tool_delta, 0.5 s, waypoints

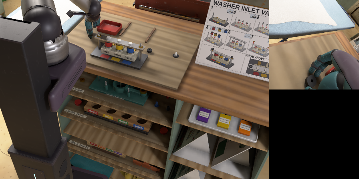R -196 946 1423, 0 100 0, -18 0 98, 28, tips 15 25 124, 24 68 125, 7 68 125, -10 42 58, -22 40 53. Base. Camera 1856, 2 68 73, 100 -3 0

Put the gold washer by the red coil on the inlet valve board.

R500500479500500500505t500498500i500504500m500503500r500498507l500499505 B500500500
